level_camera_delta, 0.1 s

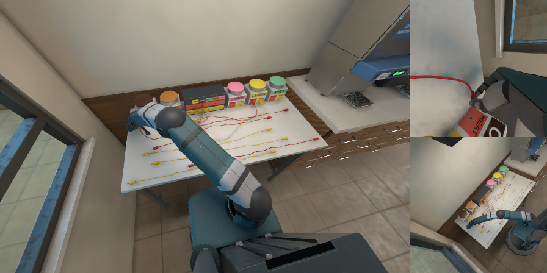R -429 694 569, 5 73 69, -94 27 -22, 1, tips 15 36 124, 16 59 126, 7 45 63. Base. Head -12 55. Camera 733, 0 82 57, 100 0 0

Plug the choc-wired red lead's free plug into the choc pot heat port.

R503502504500501499499t502513496i502486495m500500500 B500500500 E501500
